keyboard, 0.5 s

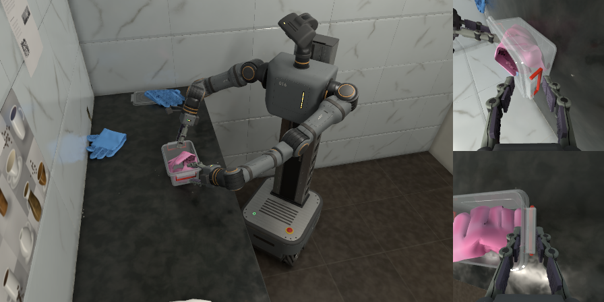R -201 973 1187, -34 87 -36, -27 28 92, 23. L -125 964 989, -68 44 58, 15 86 -49, 50. Camera 1050, 0 65 76, 100 -1 0

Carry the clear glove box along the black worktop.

R> x23 L> a1 x50
